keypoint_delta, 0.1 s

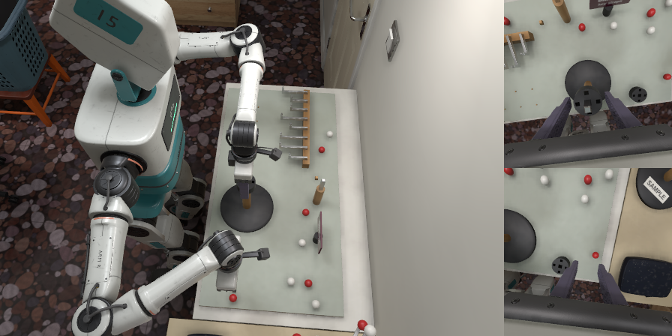R -61 1077 267, 0 100 0, -8 0 -100, 45. L -23 1041 544, 0 100 0, -7 0 -100, 76. Base. Camera 1235, 0 87 50, 100 0 0

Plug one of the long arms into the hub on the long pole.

R500500500 L502469502 B500500500
